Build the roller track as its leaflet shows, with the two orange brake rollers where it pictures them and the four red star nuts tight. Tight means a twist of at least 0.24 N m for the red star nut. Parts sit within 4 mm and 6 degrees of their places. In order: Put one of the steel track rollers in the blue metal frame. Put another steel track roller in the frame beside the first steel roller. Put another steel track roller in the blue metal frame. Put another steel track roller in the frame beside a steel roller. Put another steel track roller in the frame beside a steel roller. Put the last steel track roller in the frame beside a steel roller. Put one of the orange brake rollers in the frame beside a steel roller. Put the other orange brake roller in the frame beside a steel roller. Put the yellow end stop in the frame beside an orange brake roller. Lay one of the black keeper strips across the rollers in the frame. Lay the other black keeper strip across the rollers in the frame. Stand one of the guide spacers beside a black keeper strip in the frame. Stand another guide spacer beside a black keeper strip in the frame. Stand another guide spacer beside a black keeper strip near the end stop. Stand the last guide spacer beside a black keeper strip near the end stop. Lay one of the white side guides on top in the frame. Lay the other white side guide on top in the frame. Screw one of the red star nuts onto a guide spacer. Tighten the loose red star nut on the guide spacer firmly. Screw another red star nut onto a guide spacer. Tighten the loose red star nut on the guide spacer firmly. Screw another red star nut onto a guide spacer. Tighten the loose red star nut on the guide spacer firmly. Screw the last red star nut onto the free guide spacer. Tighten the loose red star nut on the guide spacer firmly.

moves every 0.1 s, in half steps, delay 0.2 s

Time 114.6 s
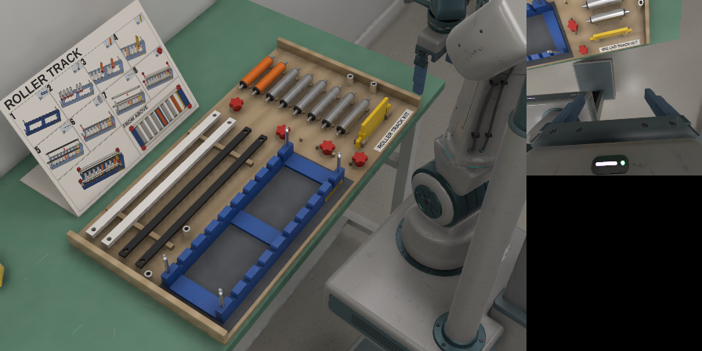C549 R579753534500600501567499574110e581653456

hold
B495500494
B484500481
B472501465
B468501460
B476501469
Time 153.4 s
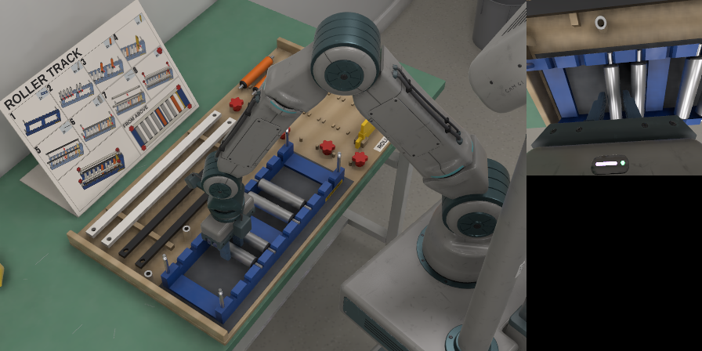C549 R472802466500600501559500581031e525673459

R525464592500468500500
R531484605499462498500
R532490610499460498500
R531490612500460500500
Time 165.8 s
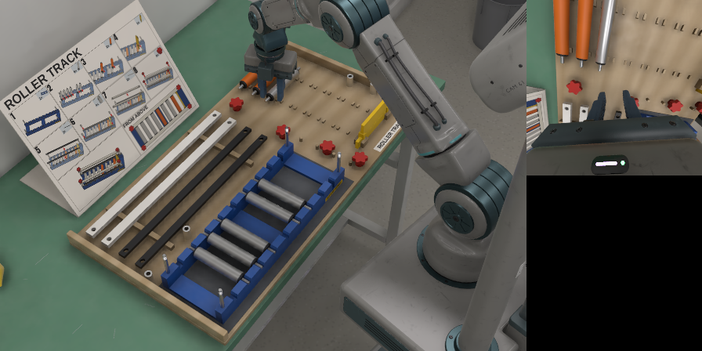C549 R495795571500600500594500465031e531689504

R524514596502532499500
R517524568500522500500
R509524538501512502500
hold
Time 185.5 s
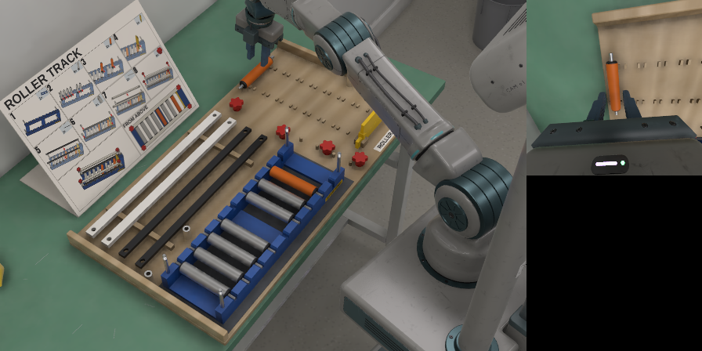C549 R486799606492599507581510442031e530723526

hold
R497526502
R494552502
R494566502
R495550504
R498528501
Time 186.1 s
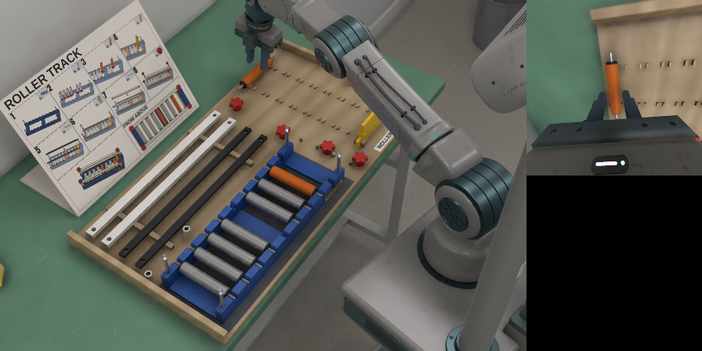C549 R485804606492599507580510442031e530727526

hold
R500500500
R500498500500502500469
hold
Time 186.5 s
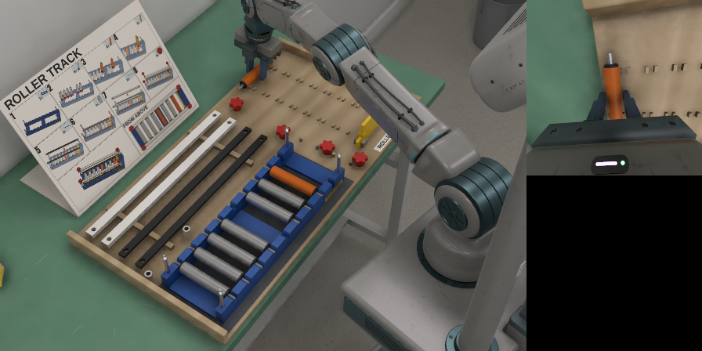C549 R485811607492599507580510442031e529731527

R500500500
hold
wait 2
R502470493500496500500
R504442479500492500500
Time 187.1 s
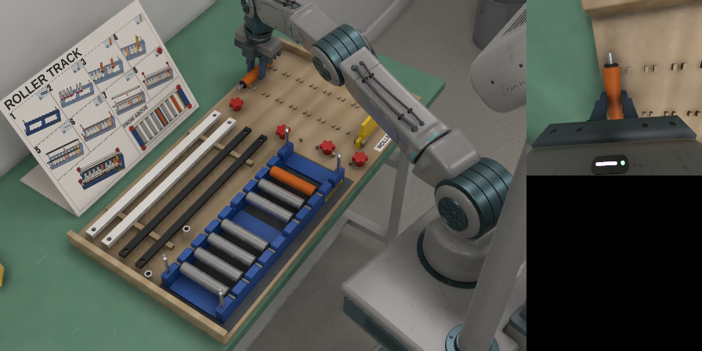C549 R485811607492599507580510441024e529732527

R506430445502482499500
R506448409502470496500
R503468386501460494500
R501482380501456494500
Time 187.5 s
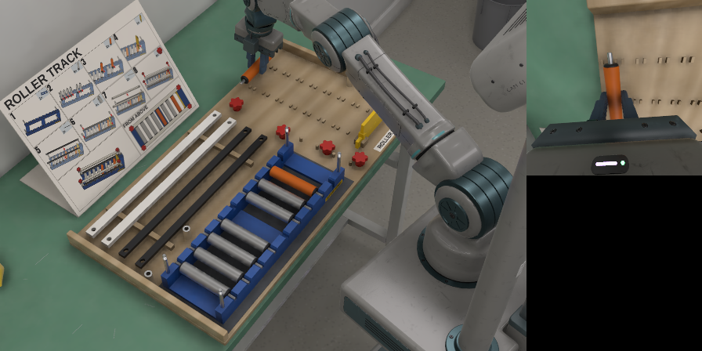C549 R485801600492599507585511448024e529720524

R501492380499456496500
R504494381501456494500
R504494381501456494500
R502494382499456496500
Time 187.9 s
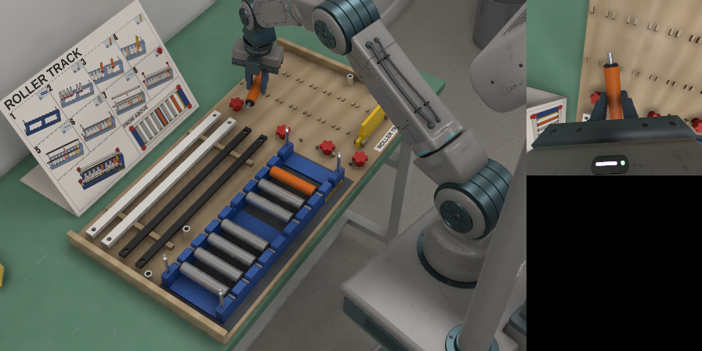C549 R485798577493600506597508475024e529697510

R501494383499458496500
R502494382499458496500
R501492380499456496500
R502492382499456496500
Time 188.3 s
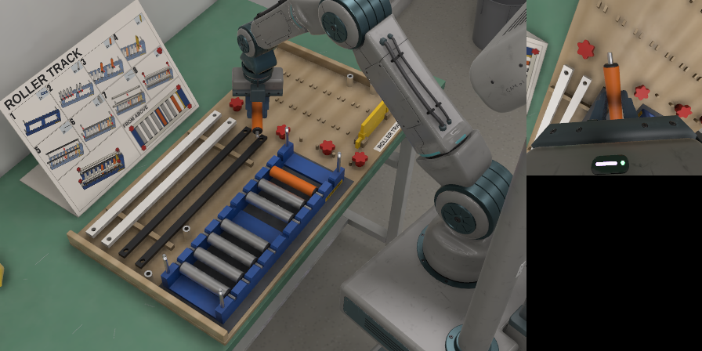C549 R486797553495600505600505505024e531685498

R502494382499458496500
R502494382499458496500
R501494380499456496500
R502494382498456497500
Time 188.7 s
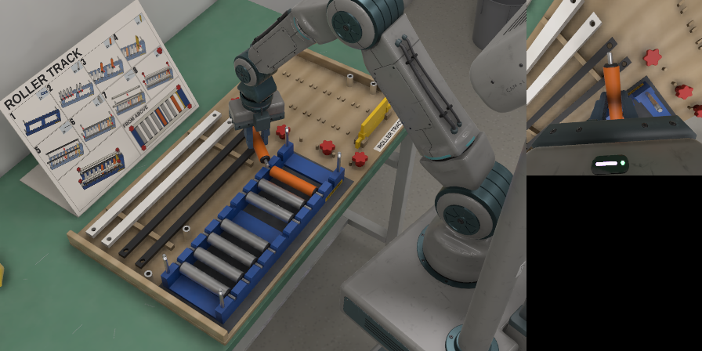C549 R486796529496600503594502535024e533676487

R502494382498456497500
R502494382498458497500
R501496383499458498500
R501500390499460498500
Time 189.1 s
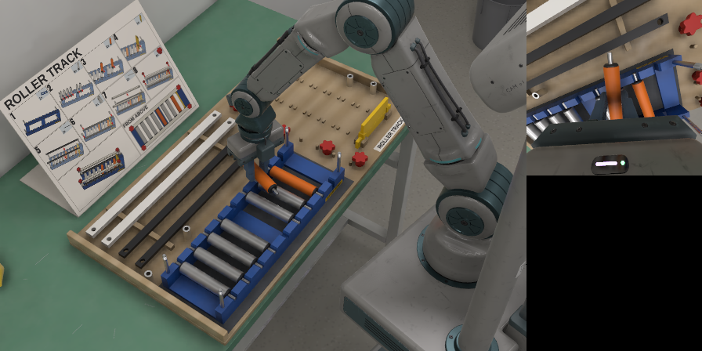C549 R486795505498600502579500561024e536670478

R502510415499468498500
R502518443499478498500
R502518473499490498500
R500508490
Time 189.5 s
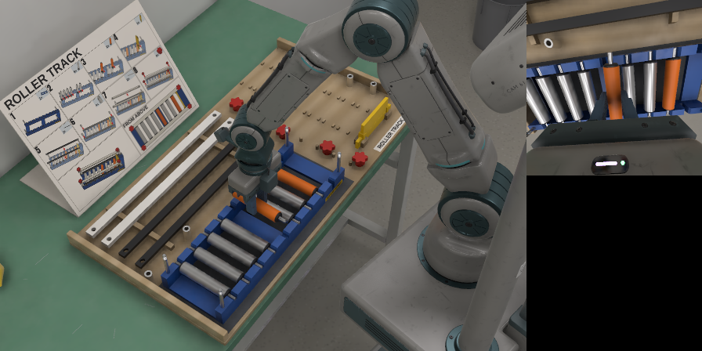C549 R485796486499600501561500579024e537667469

hold
hold
hold
hold
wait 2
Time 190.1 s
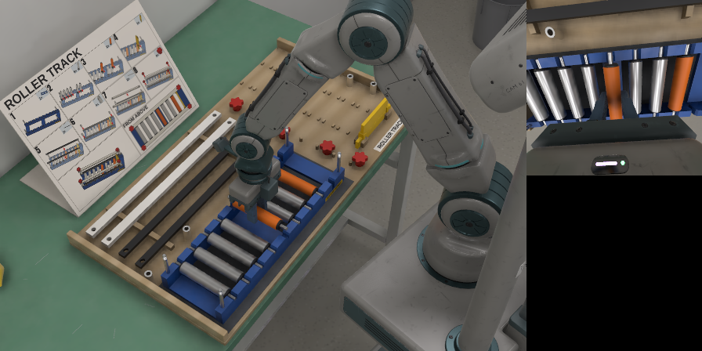C549 R486798483499600501559500581024e535668469

R500514500
R500532500
R500540500
R500534500
R501518502
hold
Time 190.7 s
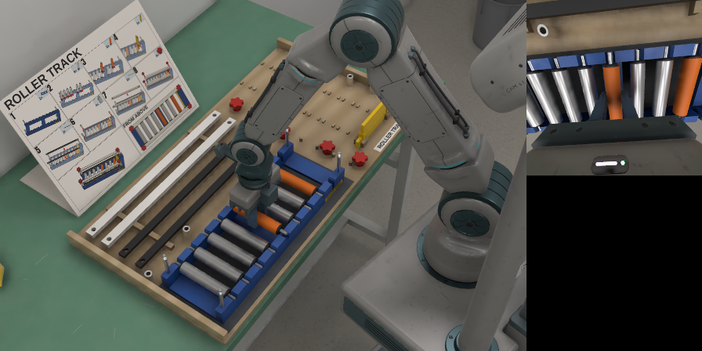C549 R485803483500600500559500581024e531671470

hold
hold
R502500499500500500515
R502500499500500500507
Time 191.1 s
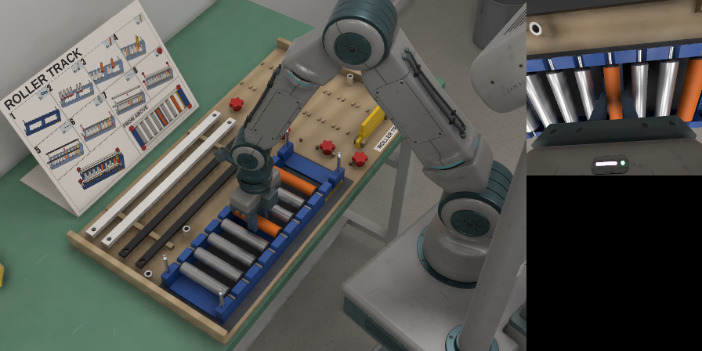C549 R485806484499600500559500581024e530672471

hold
R500500500
R501482502
R502450503500498500500
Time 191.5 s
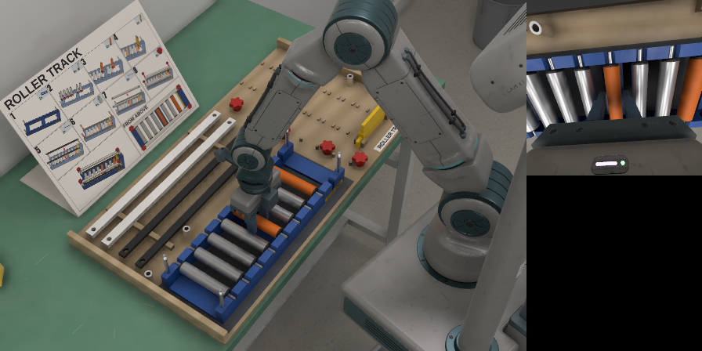C549 R485806483499600500559500581031e530672471

R518428519500488500500
R543432545500472500500
R566454573500456500491
R577474587500448500500
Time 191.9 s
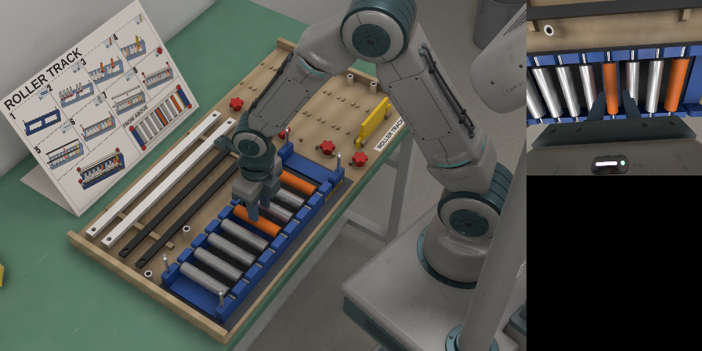C549 R488796486499600501555500584031e536668470

R581488589499446498500
R581494589500446500500
R581496589500444500500
R581494589502444499500
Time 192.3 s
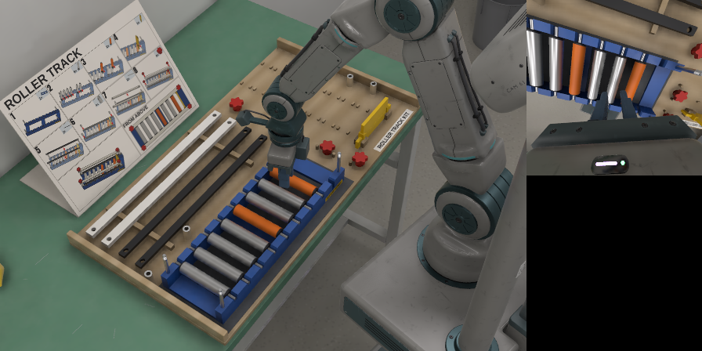C549 R501791500499600500527500596022e550663476

R581494589502446499500
R581494589502446499500
R583494590500444500500
R583494590500444500500
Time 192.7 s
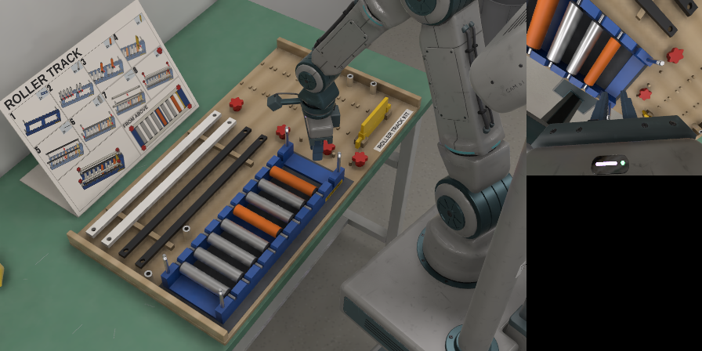C549 R520790520499600501485499599022e560662483

R583494590500444500500
R581494589502446499500
R580496587502446499500e540514535
R579498588502446499500
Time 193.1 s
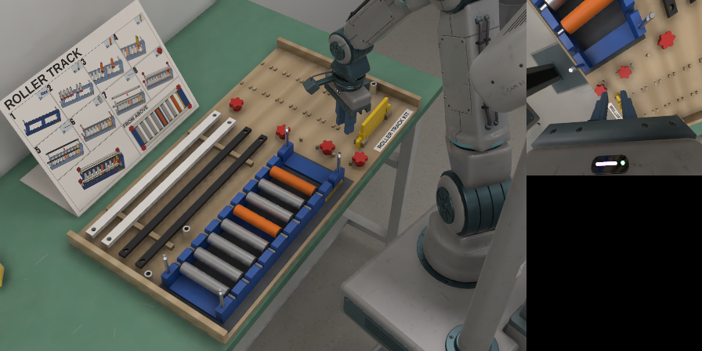C549 R537789538500600500449499586022e570663490

R569506576500452500500
R551518556500466500500
R529520531500480500500
R513512513
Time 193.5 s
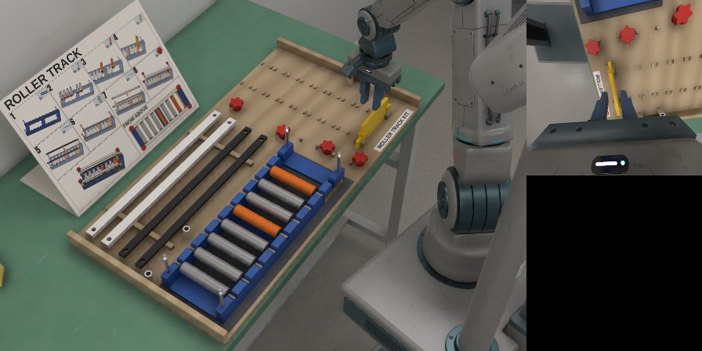C549 R552789554500600500423500564022e578666498

R502502503
hold
hold
hold
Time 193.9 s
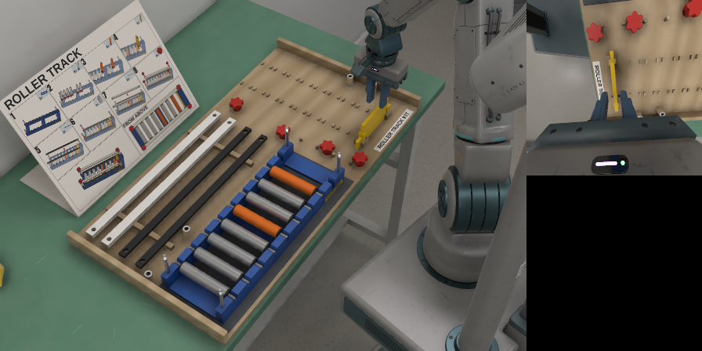C549 R554791556500600501419500559022e581669502

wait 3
R500526500
R500550500
R499562498
R500548500
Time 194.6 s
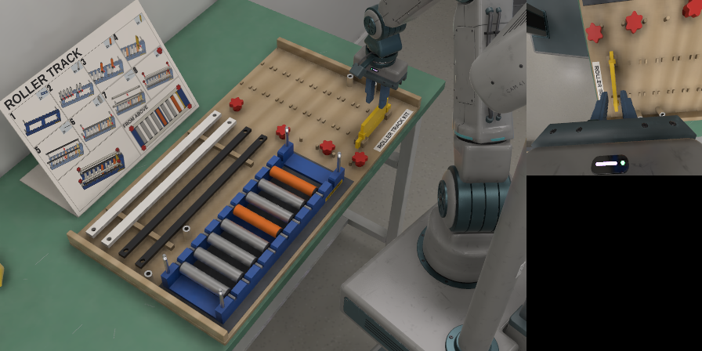C549 R554791556500600501419500559022e580669503

R500528500
hold
hold
R499500498500500500478
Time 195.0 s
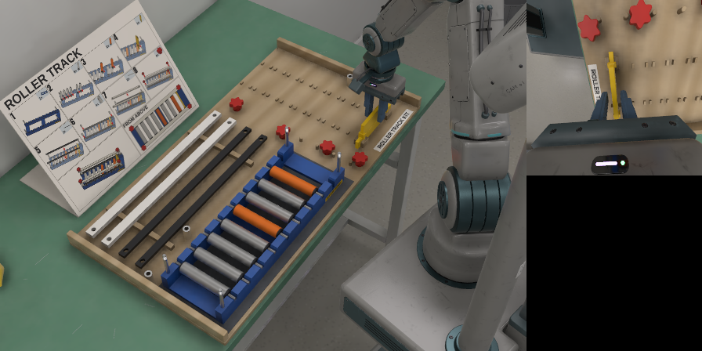C549 R554802556500600500419500559022e579674509

hold
R500500500
hold
hold
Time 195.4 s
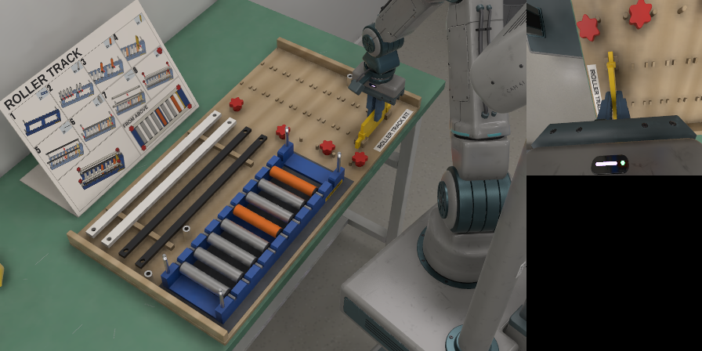C549 R554803556500600501419500559007e578674509

hold
R499466498
R495430494500506500500
R477406477500526500500
R455408459500546500500
R438422447500562500500
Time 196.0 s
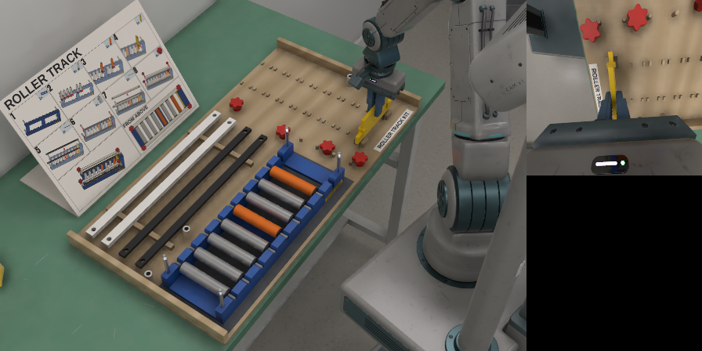C549 R554796556500600501420500560007e579671505

R435434442500568500500
R435444439500572500500
R433446440498572501500
R433450440498572501500
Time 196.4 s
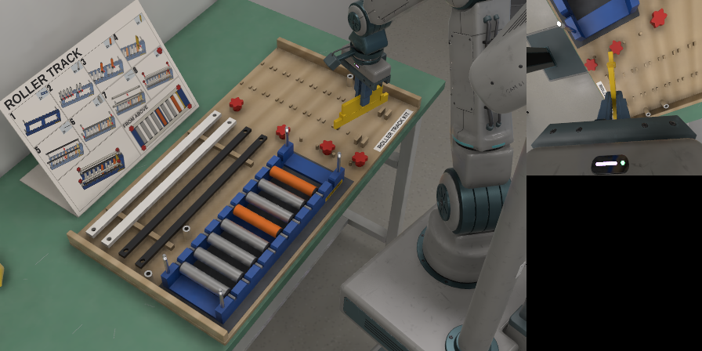C549 R543780547500600501449499586007e574662489

R435452442498570501500
R433462440499570498500
R435476439500572500500
R435502439500572500500
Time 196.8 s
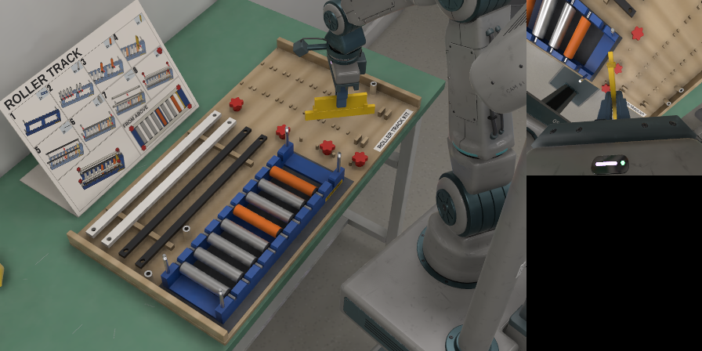C549 R531771536500600501490499599007e571658477

R437530442498568501500
R449566456498554501500
R464592470498538501500
R482592483500522500500
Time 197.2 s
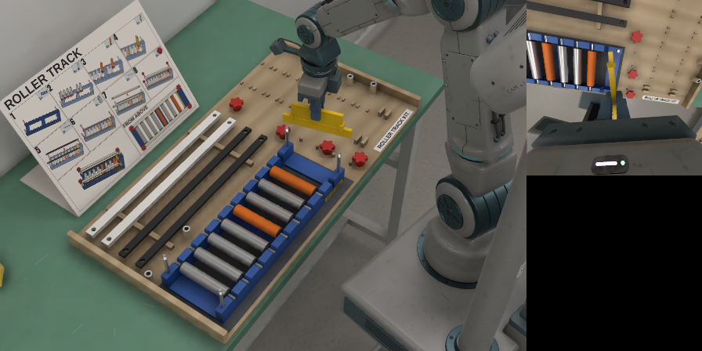C549 R517769523500600501543499590007e567658473

R494570492
R500538497
hold
hold
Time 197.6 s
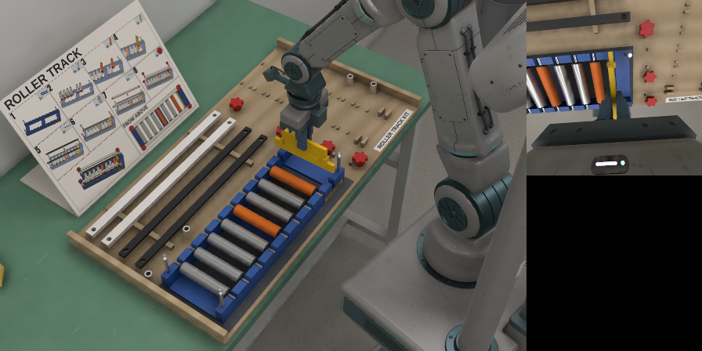C549 R511786519500600501559499581007e557662482

hold
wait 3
R500522500
R498542501
R500554500
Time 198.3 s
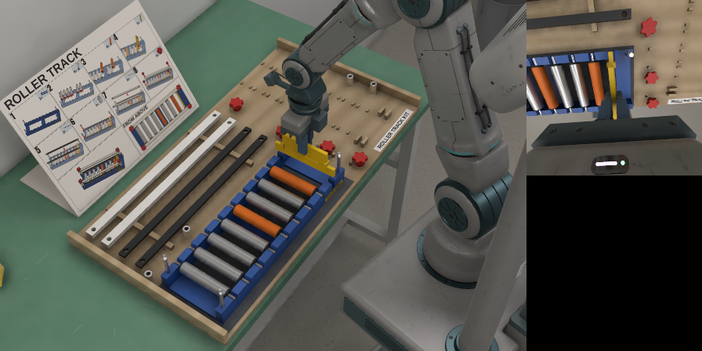C549 R512788519500600501559499581007e557663482

R500546500
R502528499
hold
R500500500
